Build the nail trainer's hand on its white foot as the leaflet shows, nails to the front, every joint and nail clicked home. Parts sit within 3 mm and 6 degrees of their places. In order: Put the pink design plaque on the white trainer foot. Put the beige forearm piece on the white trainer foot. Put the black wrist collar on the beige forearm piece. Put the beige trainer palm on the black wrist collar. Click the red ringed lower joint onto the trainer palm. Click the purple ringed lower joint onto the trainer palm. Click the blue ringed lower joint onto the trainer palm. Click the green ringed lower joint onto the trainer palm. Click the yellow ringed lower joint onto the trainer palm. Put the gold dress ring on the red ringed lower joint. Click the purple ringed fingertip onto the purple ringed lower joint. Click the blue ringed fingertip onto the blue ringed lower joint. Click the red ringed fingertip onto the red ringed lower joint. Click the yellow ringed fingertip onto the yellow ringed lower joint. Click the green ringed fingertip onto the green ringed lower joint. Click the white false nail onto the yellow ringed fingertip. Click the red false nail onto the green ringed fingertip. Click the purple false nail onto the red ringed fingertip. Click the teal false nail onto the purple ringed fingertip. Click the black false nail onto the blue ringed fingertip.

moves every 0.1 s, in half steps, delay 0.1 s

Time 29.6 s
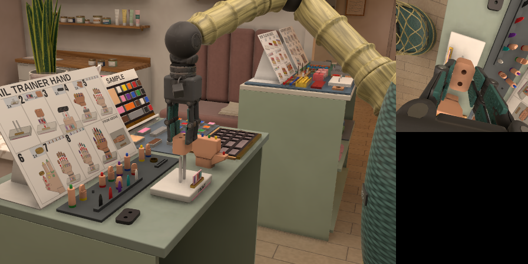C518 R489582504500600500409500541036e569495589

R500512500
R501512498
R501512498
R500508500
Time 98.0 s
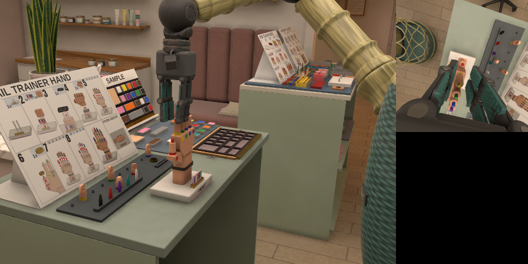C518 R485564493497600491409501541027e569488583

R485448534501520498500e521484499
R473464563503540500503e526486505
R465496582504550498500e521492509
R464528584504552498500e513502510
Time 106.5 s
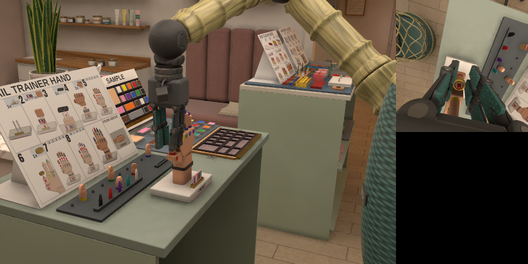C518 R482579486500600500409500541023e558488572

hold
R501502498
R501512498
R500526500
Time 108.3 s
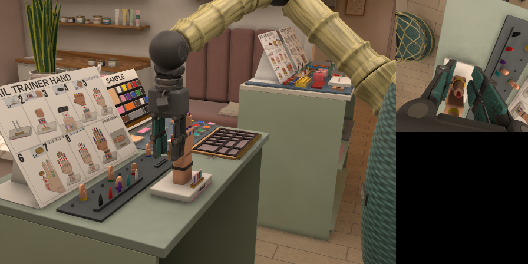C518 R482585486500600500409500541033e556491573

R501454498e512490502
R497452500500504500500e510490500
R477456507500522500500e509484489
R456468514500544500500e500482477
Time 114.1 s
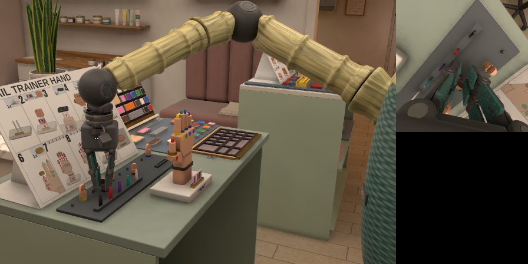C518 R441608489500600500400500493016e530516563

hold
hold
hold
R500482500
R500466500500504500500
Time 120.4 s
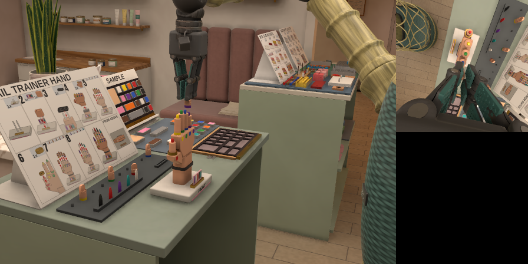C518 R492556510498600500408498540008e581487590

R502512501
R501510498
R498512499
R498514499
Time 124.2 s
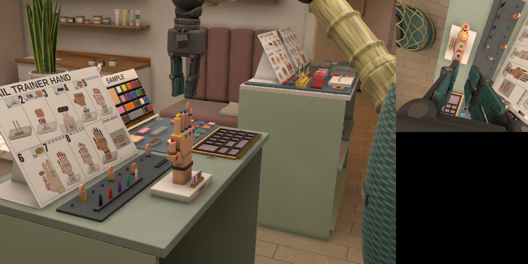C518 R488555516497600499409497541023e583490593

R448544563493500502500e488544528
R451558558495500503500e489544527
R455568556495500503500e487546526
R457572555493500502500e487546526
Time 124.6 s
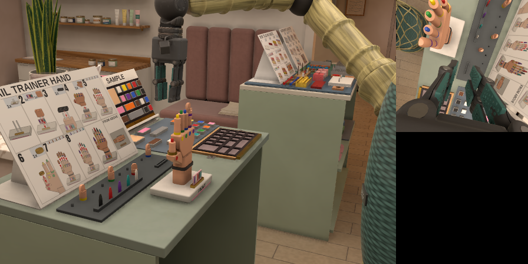C518 R477563530496600493408499540026e580499600

R459574552493500502500e487546523
R459574552495500503503e485546522
R459574552495500503500e485546519
R459572552495500503504e485544516
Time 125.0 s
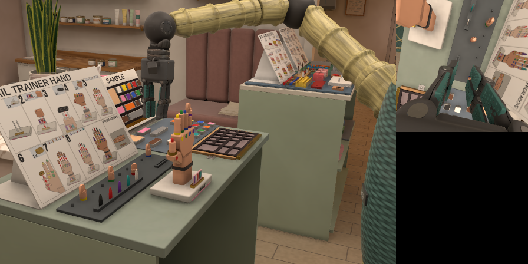C518 R468579542495599488408500540026e577509605

R465568544496500502500e484542513
R471560533496500502500e486536512
R484548518
R496534505
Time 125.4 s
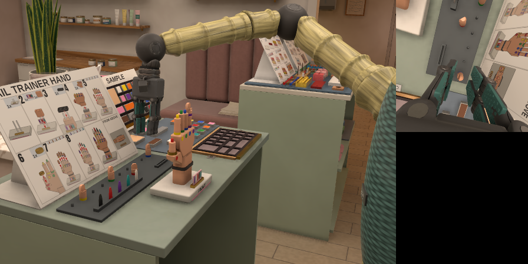C518 R460594552494599484408501540030e573519608

R501518498
hold
hold
hold
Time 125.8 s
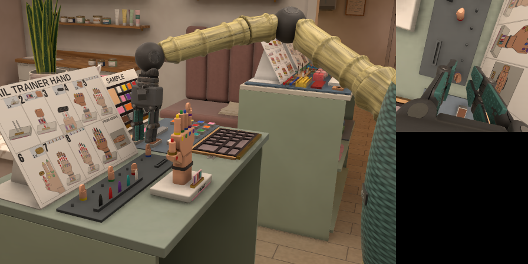C518 R459599553493598484408500540030e572520608

R501512498502498501491
R501524498
R501528498
R500522500
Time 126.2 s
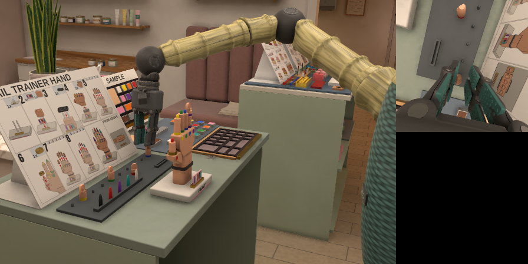C518 R459602553493599484408500539021e572521608

R498512499
hold
R501500498
R501500498500500500479
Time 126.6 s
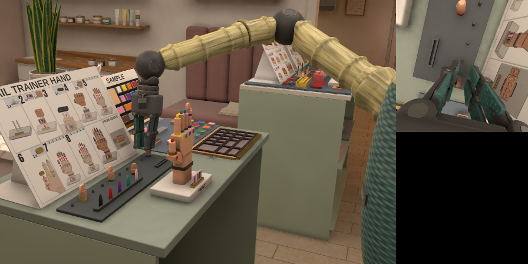C518 R459605553493599484408500539021e571522608

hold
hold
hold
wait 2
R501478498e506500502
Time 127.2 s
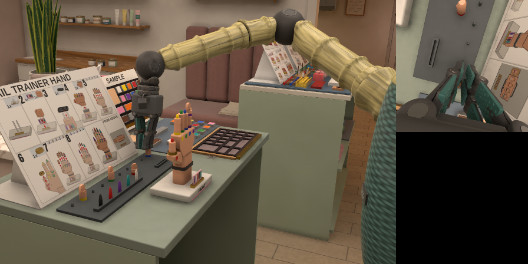C518 R459605553493599484408500539008e571522608

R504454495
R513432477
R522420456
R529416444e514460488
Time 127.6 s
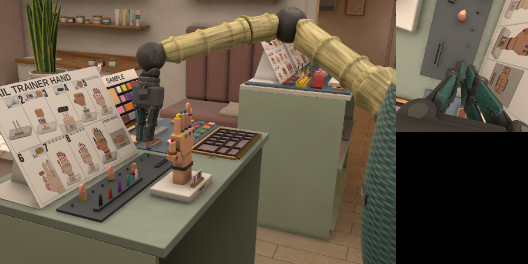C518 R461596551493598484408500539009e573519608

R534416438e513462487
R532416436e512460484
R532416436e511458480
R532416436e511458480
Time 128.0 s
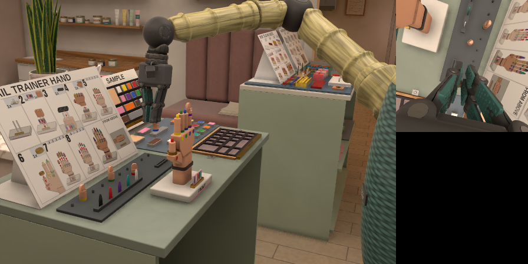C518 R467578538492599485408499539008e577510605

R532416436498502499500e510458477
R532418436e510456475
R535422433e508458473
R538432426e505458471
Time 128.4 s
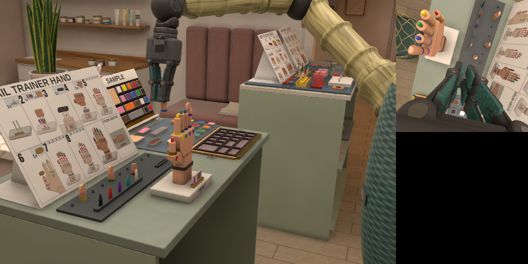C518 R474560524492598484408499540008e579500600

R543446417e502460468
R543472417e500466472
R541498423e496476476
R526516451e493490487
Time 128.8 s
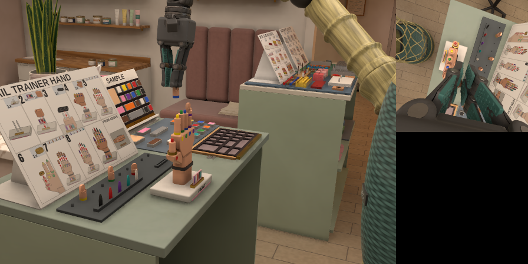C518 R483548507492598484408499540008e580491593

R511528480e493504499
R502522497e495508503
R500508500e499504502
Re498500499
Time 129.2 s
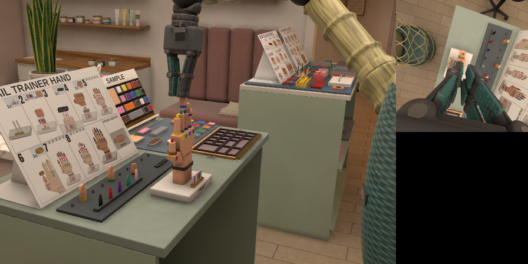C518 R487553501493598484408500540008e579490592

hold
hold
R503502505502502501500
R505502509
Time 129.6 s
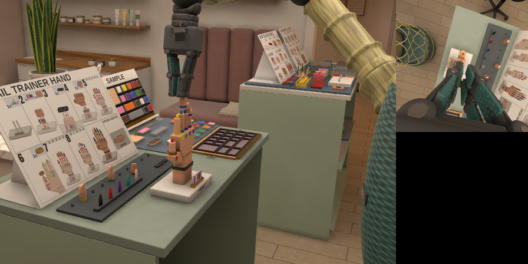C518 R487553501493598484408500540008e579490592

R507502511
R504504511502500501500
R502508507
R502510501
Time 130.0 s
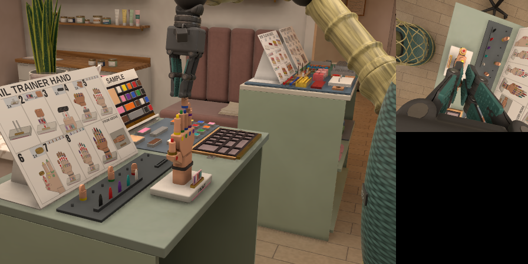C518 R488553503492598485409498541008e581491593

R500512500
R500512500
R500512500
R500516497
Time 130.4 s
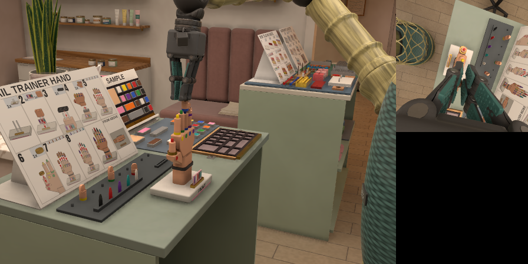C518 R488555503491599485409498541008e581491594

R500520497
R498522499e497512508
R500516500499500502500e497512508
hold
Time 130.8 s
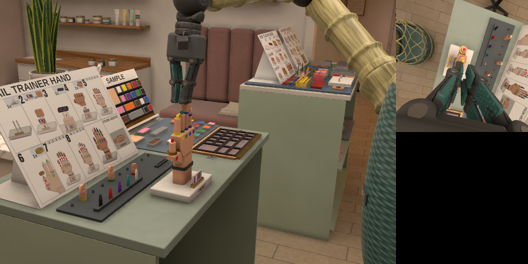C518 R488557503491599486409498541008e581492594

R498514499
hold
R498512499
R498508499
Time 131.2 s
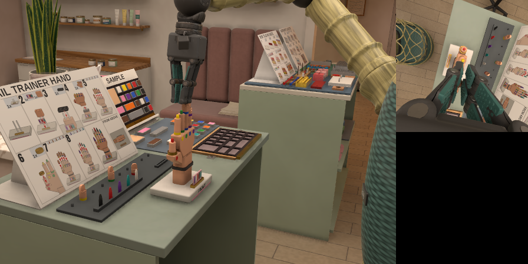C518 R488557503491599486409497541008e581492594

R498502499
R498496499
R501492498
R501490498
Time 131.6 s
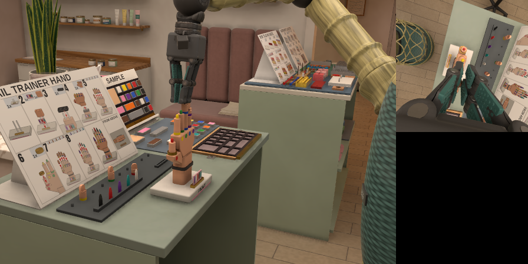C518 R488557503491598485409498541008e581492594

hold
hold
hold
R500504500
R500508500500500500513
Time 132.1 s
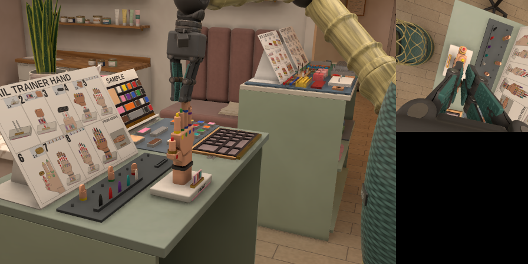C518 R488556503491598485409498541008e581492594

hold
hold
hold
hold
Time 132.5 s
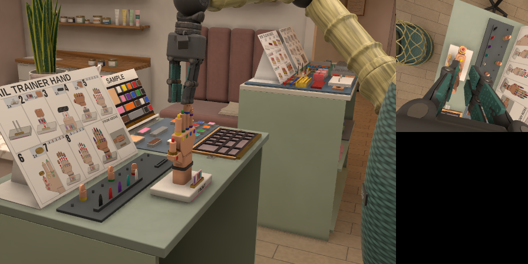C518 R488557503491598485409498541021e581492594

hold
R501482498
R497466500500502500500
R477462510500516500500e499488489
R453472521500530497503e489488481
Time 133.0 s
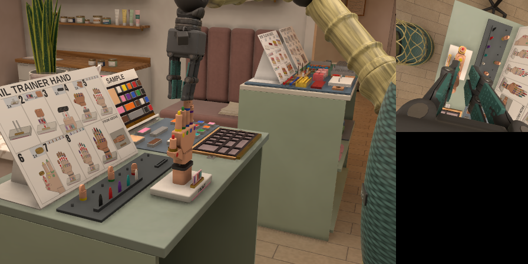C518 R488554503490598485409497541021e582491594

R435504530500542497500e481490479
R427536534500548500503e473496479
R427556534500546500500e466502481
R431564532500544500500e464506481
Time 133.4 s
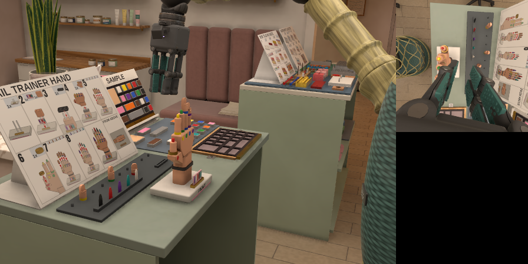C518 R475554510488598488424499565026e578489590

R434570532500544500500e462508480
R438572530500542500503e462510480
R443578527500536503500e461514482
R451582523500530503500e463518486
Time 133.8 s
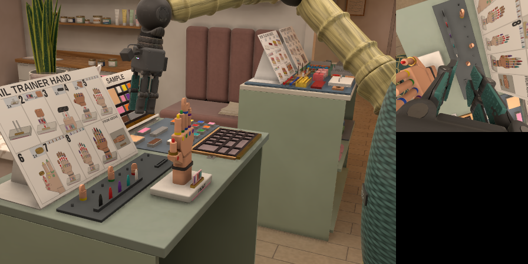C518 R461568517486599491449500586029e569491585

R468588515500522500500e465522490
R481588508500514500500e468524495
R492586504e474524500
R497576500500502503500e479522501
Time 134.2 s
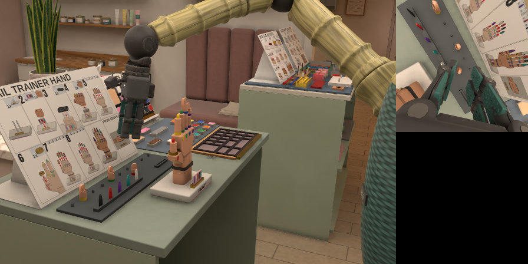C518 R453587521485599494465500594029e561496583

R501558498e486518502
R501538498
R501518498
hold
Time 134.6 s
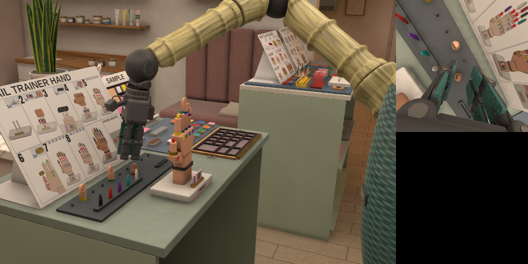C518 R452600521484598494466500594029e557500583

hold
hold
R500512500500496500492
R498524499500492500500
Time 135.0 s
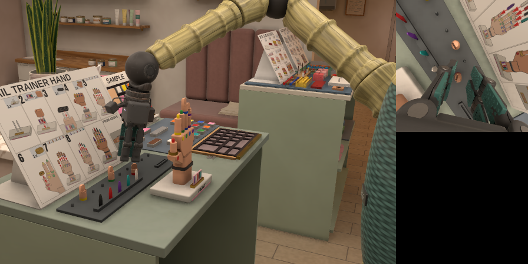C518 R452601521483598494466500594029e557500583

R498528499
R500524500500498500500
R501514498
hold
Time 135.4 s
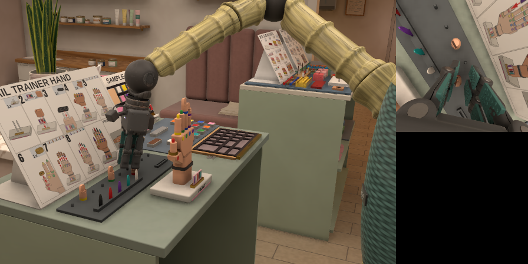C518 R452607521484598494462500593021e555502583

hold
R501498498500500500479
hold
hold
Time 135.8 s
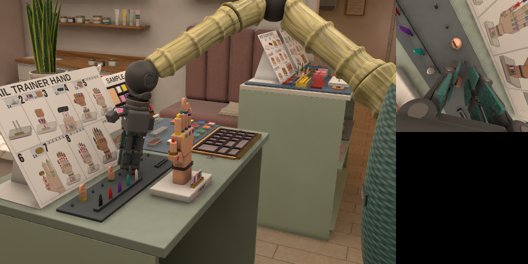C518 R452607521484598494462500593013e555502583

R500500500
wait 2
R500480500
R502458497500498500500e512490504
R515436481500488500500e519484505
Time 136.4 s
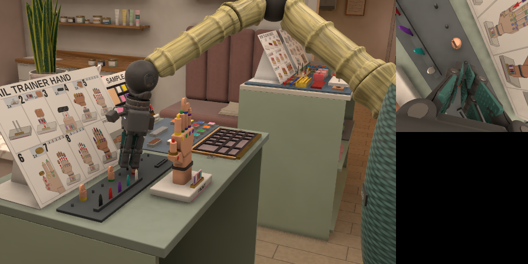C518 R452605521484598493462500593008e556501583

R527426463500478500500e523478503
R536418452500472500500e524476501
R539418447501470498500e523476500
R539418447501468498500e521478499
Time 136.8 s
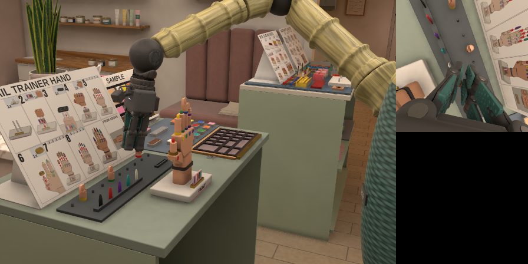C518 R457590514484598491450500586008e561497584

R541420445498466499500
R542422444498466499500
R545424444498466499500
R544436441501464498500e508488493
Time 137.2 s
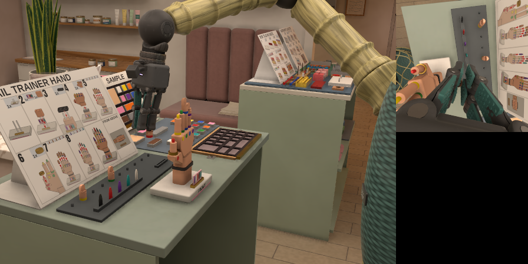C518 R466572502487598488430499571008e566492583

R544452441501462498500
R544476441498462499500
R542498444498466499500
R527518463498478499500
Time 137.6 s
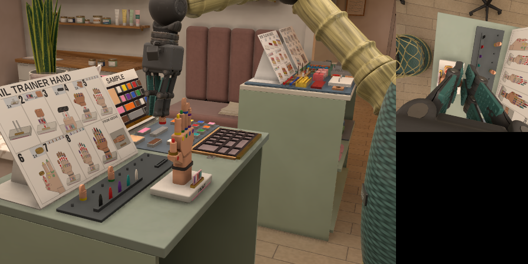C518 R476562489491599485413499550008e567489582

R511526483
R502520497
R500508500500500500500
R501500498
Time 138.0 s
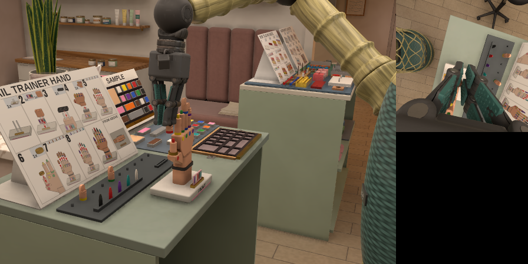C518 R480566485493598484409500541008e565490581

hold
R502500501
R507502508500498500500e503508512
R513506513500496503500e508510519
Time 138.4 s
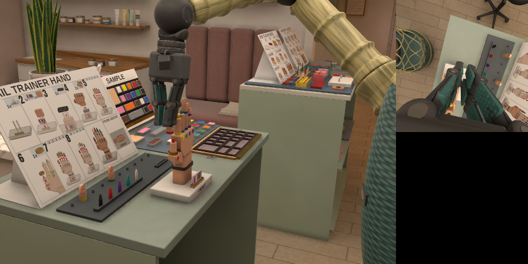C518 R480566485493598484409500541008e565490581

R510512513
R505514507
R502514501
R500512500
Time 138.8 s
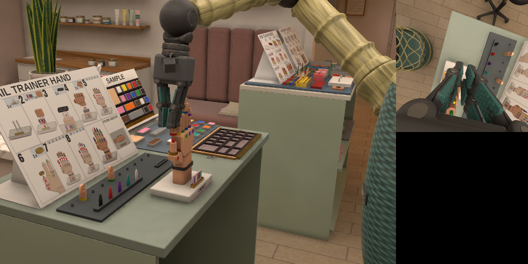C518 R482568487492598484408499539008e566492584

R501512498
R500512497501498498500
R498508496504498498500
R498506496504500498500
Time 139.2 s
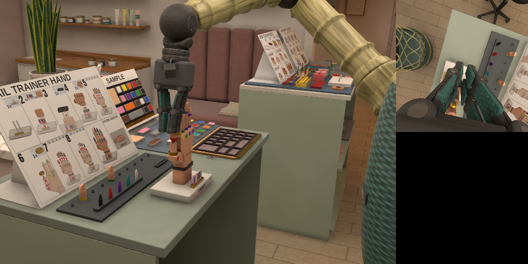C518 R482571487492598484408499539008e565492584

R500506497506502499500
R498506499506500499500
R498508496504500498500
R498510496505500497500
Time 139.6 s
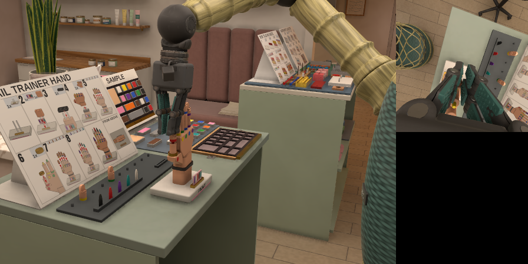C518 R482571486493599488408498539008e564491581

R498510496507500498500
R498510496
R498508499503500500500
R499508502501500498500
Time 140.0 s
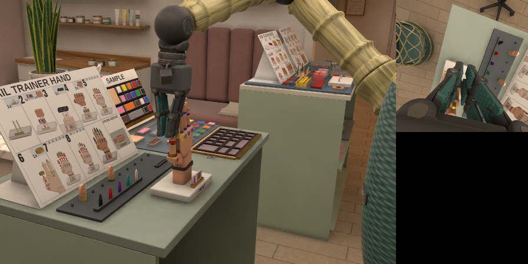C518 R481572485495599491408498539008e562489578

hold
hold
R502510501
R502514501
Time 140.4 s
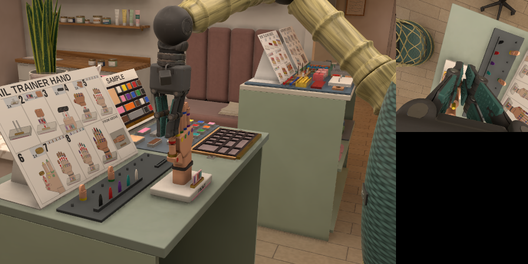C518 R481572485495600492408499539008e562489578

R500518503
R500520503
hold
hold
R500506503e499510507
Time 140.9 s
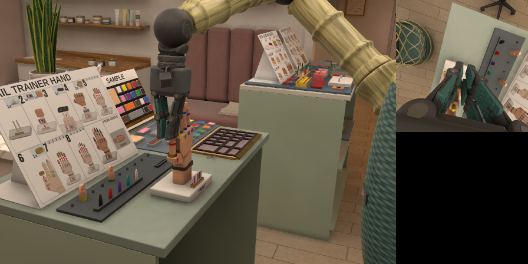C518 R481573485495600492408498539008e562490578

R500500503497500500500
R502496504494500501500
R503496505493500502500
R503496505495500503500
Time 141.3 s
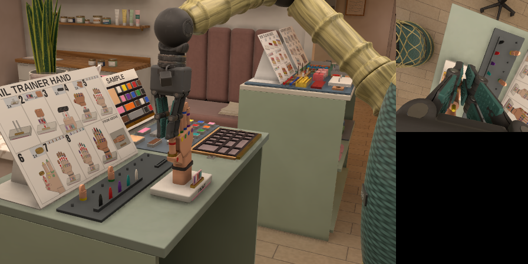C518 R481573485495599490408499539008e562491580

R503494505495500503500
R502494507493500502500
R502494507493500502500
R503494505493500502500
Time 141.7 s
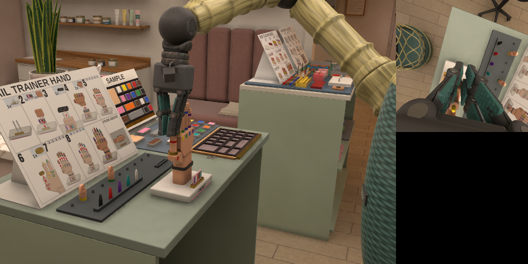C518 R482572487492599485408499539008e565493584

R502492504493500502500
hold
hold
hold
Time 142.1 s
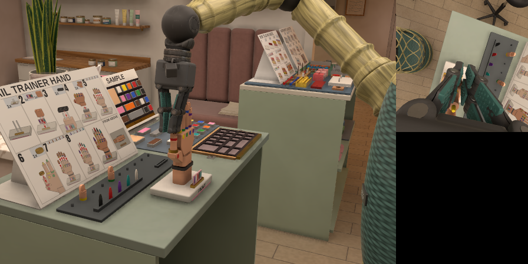C518 R482571488491598481408499539008e567494587

R498504496504502498500
R497508495507504498513
R497506495
R498502496503500500500
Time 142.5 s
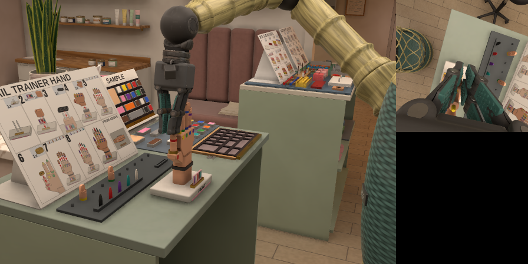C518 R482572487492598483408499540011e566493585

hold
hold
hold
R500482500
